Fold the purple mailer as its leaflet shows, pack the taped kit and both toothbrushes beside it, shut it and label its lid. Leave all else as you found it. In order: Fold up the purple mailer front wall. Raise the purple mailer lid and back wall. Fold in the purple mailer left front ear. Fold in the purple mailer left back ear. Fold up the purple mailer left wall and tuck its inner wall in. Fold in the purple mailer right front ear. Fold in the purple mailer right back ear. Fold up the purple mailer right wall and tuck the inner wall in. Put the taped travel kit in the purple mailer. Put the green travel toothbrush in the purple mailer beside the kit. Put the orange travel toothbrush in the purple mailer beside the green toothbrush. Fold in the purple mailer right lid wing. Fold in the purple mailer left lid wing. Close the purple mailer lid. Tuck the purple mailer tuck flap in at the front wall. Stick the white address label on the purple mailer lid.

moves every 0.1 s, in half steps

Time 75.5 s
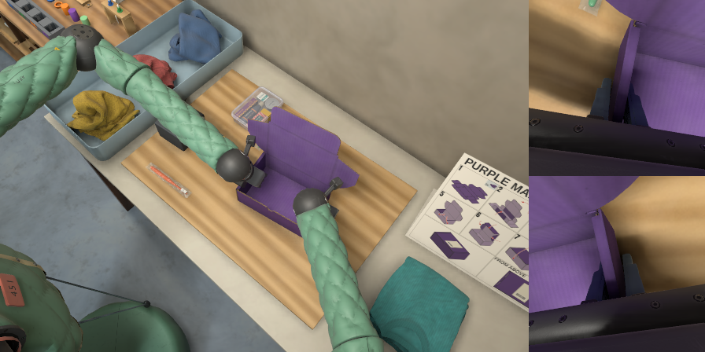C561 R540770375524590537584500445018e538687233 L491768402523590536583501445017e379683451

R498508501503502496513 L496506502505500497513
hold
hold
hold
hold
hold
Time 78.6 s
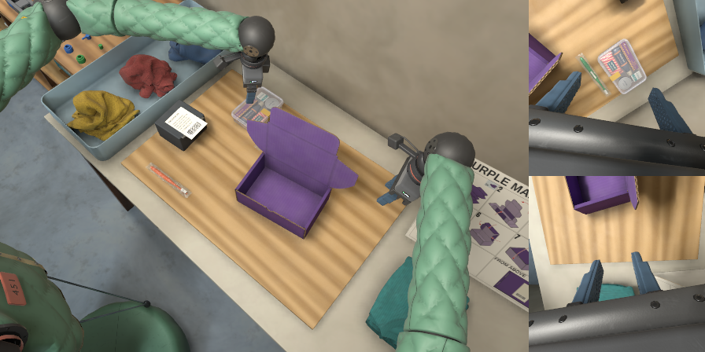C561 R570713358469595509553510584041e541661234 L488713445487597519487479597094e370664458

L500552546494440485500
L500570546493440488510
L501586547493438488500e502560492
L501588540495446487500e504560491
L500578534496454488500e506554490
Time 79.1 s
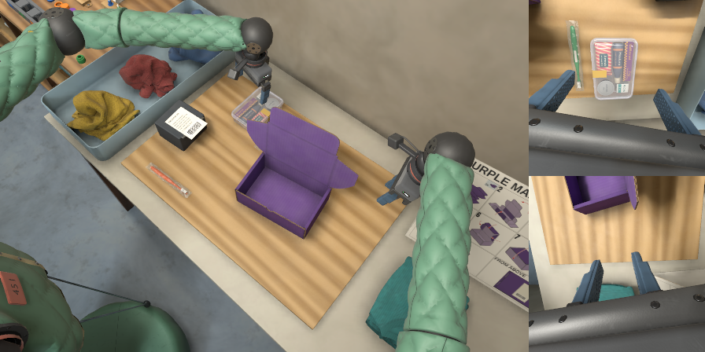C561 R570713358469595509553510584041e541661234 L489732457491599507436489576110e366677458

L500554521498470492500e510540490
L499524510500486496500e516520491
hold
hold
hold
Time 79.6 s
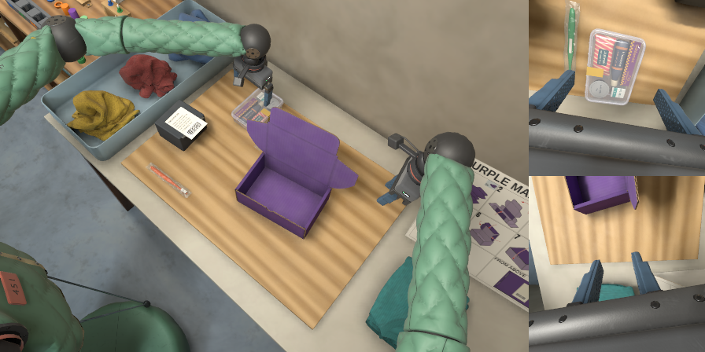C561 R570713358469595509553510584041e541661234 L489740460494600505426492567110e365682457

L506520506505500504500
L514546513507498510500
L517566511510496510500
L517574514510498510500
L510570510508500507500
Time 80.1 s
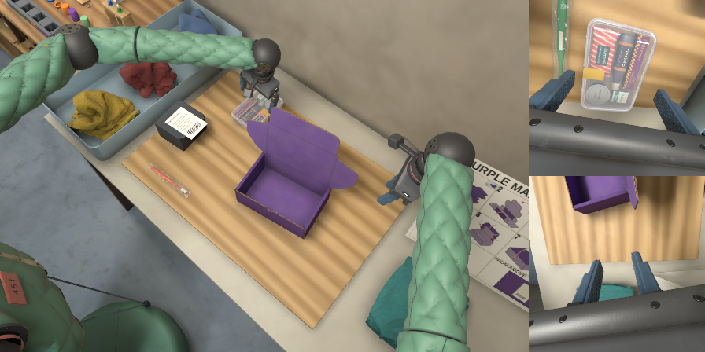C561 R571713358469595509553510584041e541661234 L493753463486598511426482564110e373686453

L504556507504500503500e536524478
L493538508
L490520510
L489516508493500490500
L491518505485500481500
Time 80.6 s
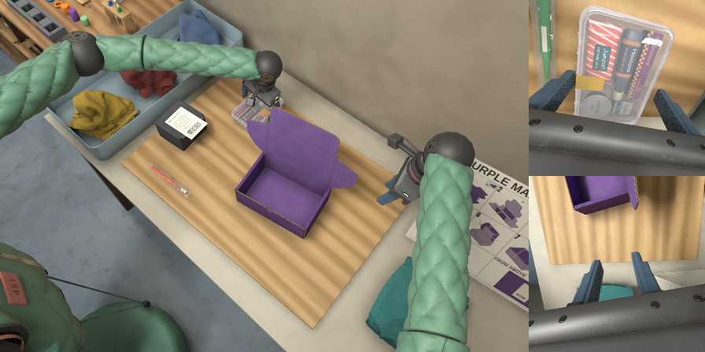C561 R570713358469595509553510584041e541661234 L493763465487599511426483565110e373690452

L491516505481500478500
L496514500482500480500
L498506501
L499502498497500495500
hold
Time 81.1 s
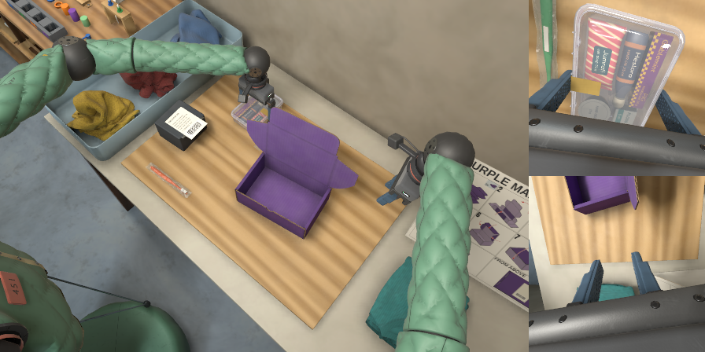C561 R570713358469595509553510584041e541661234 L492767466500600500424500565110e366695454

L497496499500500500491
hold
hold
hold
hold
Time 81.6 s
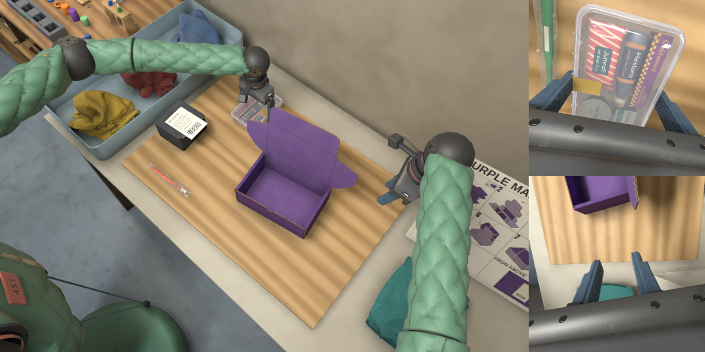C561 R570713358469595509553510584041e541661234 L492767466500600500424500565106e366695454

hold
L497496499500500500495
L497490499
L497482499
L498468501
L497452499
L496432500e514474501
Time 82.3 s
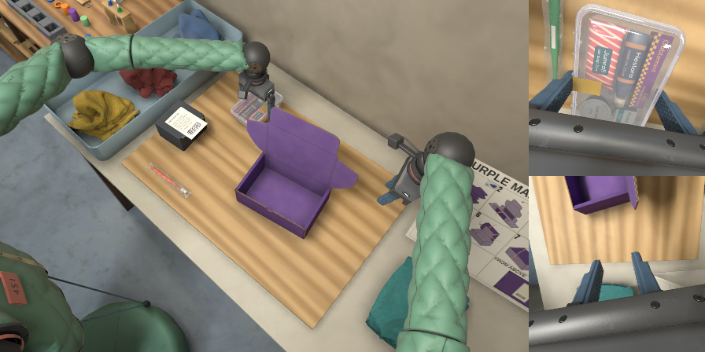C561 R570713358469595509553510584041e541661234 L492761466500600500424500565106e365693454

L496422500e515468503
L498422501e519470501
L497432499e518478499
L497456499e519488497
L497482499
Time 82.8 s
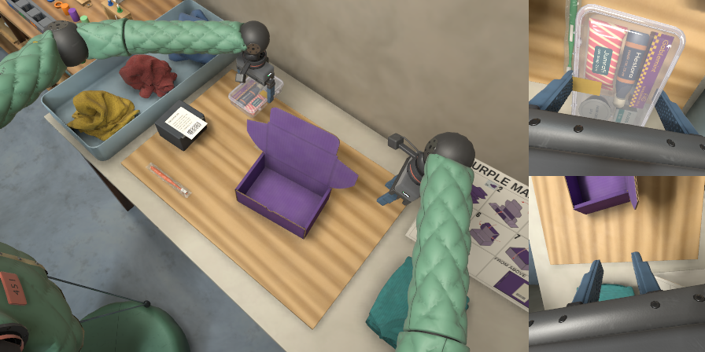C561 R570713358469595509553510584041e541661234 L492744466500600500424500565106e364685457

hold
hold
L496464497
L497428495
L500394491500504500500
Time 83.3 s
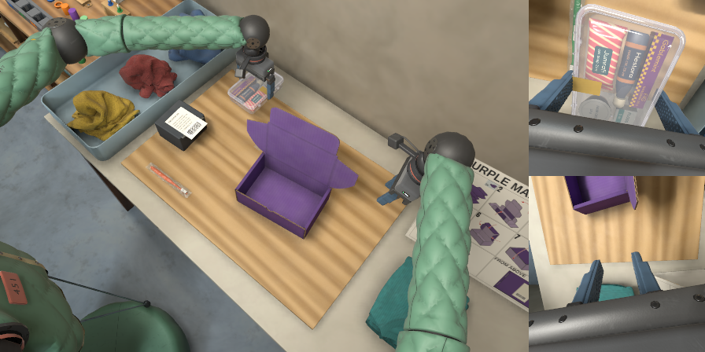C561 R570713359469595509553510584041e541661234 L492737465500600500424500565106e364682457

L500382484500508500500e522452499
L503378476500512500500e524446498
L503378471500516500500e528448496
L503390464500518500500e528458494
L504392461500520500500e532456492
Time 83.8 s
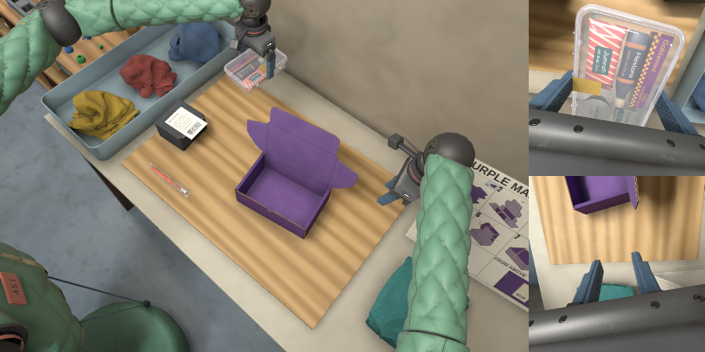C561 R570713358469595509553510584041e541661234 L493710460500600500432500573106e366668459

L506398456500522500500
L506402451500524500500
L506408449500524500500
L506412449500526500500e535444485
L510412438500532500500e534428484
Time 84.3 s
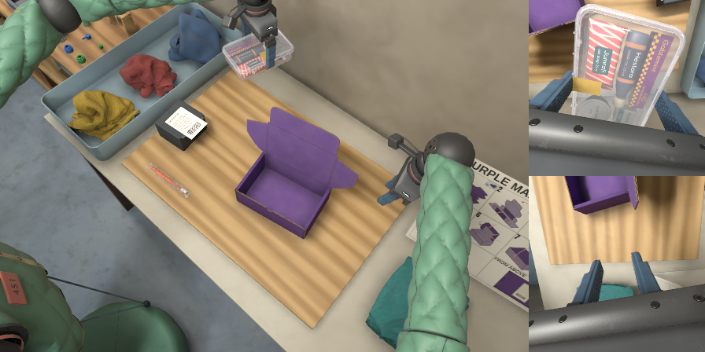C561 R570713358469595509553510584041e541661234 L496683446500600500451500587106e372655457

L512410425500538500500e539430479
L513424411500544500500e541432475
L515442406498548501500e543448474
L515478401498550501500e550484475
L517516397499550498500e556518477
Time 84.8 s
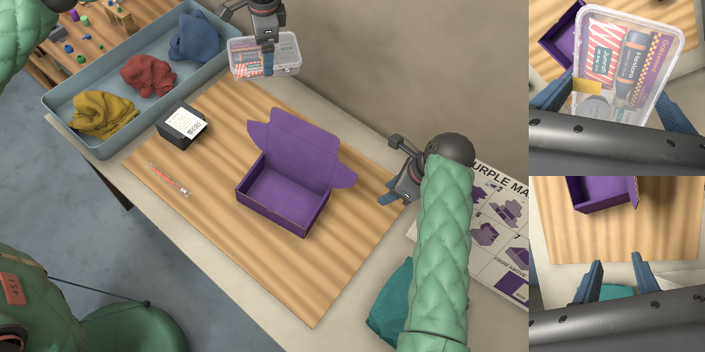C561 R570713358469595509553510584041e541661234 L499666425500600500485500599106e379639452

L517548402499550498500e550534480
L516562412500546500500
L511570424500538500500
L508574434500530500500
L505582445500526500500
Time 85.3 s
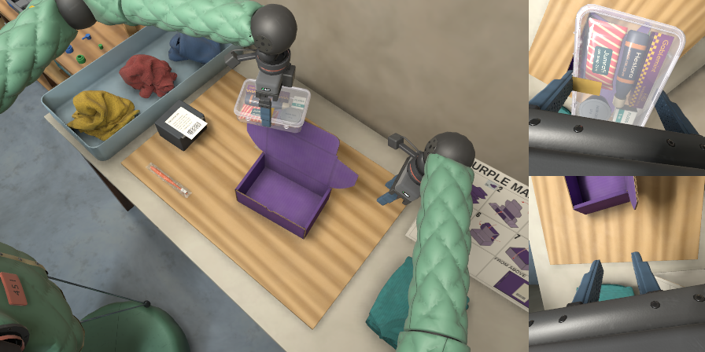C561 R571713358469595509553510584041e541661234 L504682402500600500526500597106e388648449

L505590450499526498500e531556486
L505600454499524498500e531556486
L505604459500520500500
L504610461500518500500
L503604469500516500500
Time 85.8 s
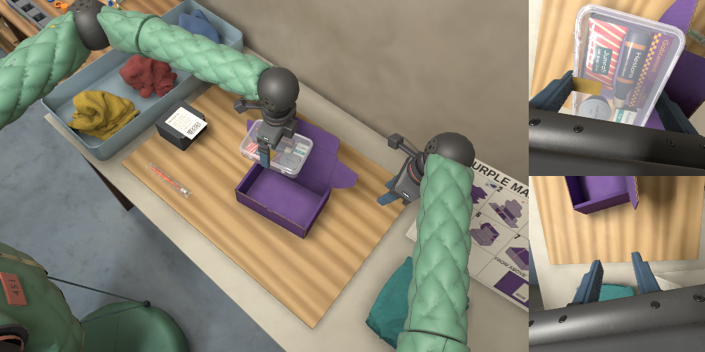C561 R570713358469595509553510584041e541661234 L506709389500600500546500589106e393662446

L500568479e517544486
Le511516492
L496494502499500498500
hold
L497502499
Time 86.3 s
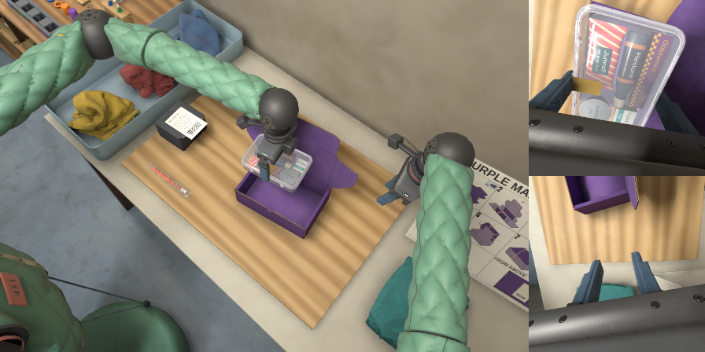C561 R570713358469595509553510584041e541661234 L507721386500600500551500586106e394667445

L501544493500504500500
L502588487500506500500e518550483
L503610494500504500500
L505606504
L500596504
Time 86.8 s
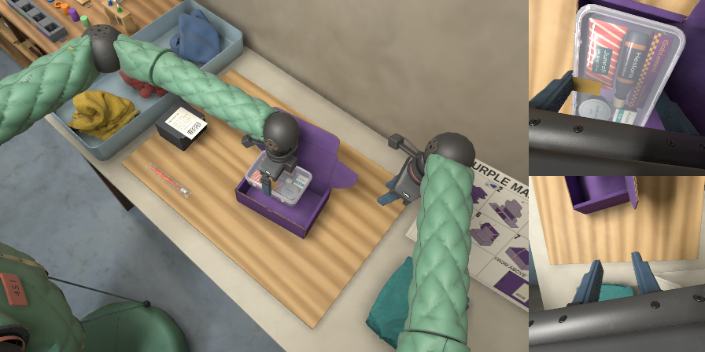C561 R571713358469595509553510584041e541661235 L508743385500600500554500584106e395678443

L496580502e509546484
L497568499
L497560499
L497548499
L497538499500502500500
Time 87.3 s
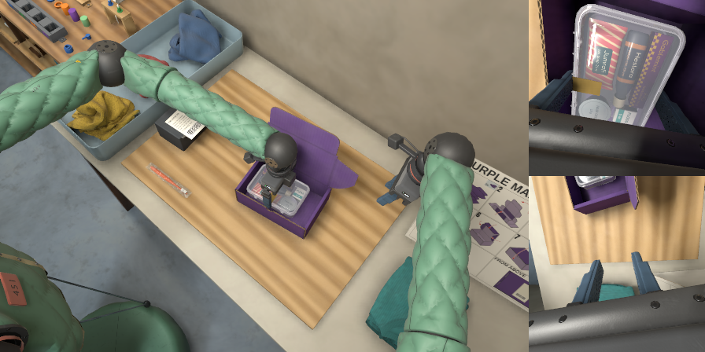C561 R570713358469595509553510584041e541661234 L508762385500600500554500584106e395688441

L497524499
L498514501500500500510
hold
hold
L497496499
